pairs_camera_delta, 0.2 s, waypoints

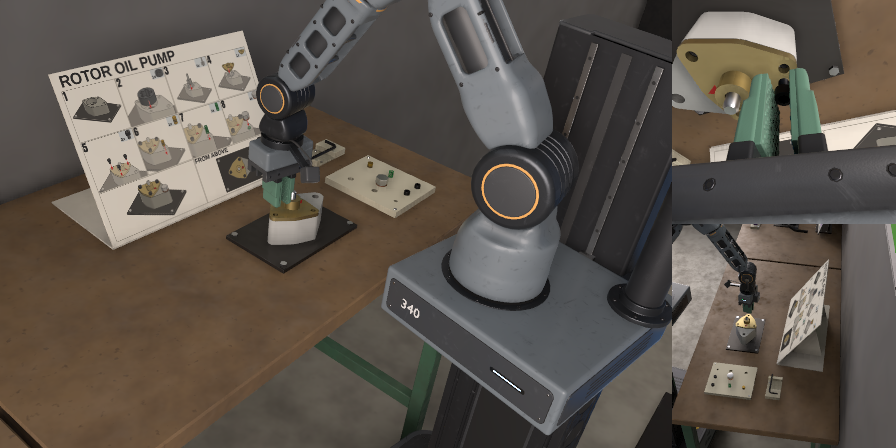R -101 -50 1210, -12 83 55, -75 29 -60, 12. Base. Camera 737, 11 -83 -55

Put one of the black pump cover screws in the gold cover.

position x=-2 y=+8 z=+4 rotation rx=+0.3 ry=-2.5 rz=-1.6 grip=-12 | base forward=+0 left=+0 turn_left=+0.0
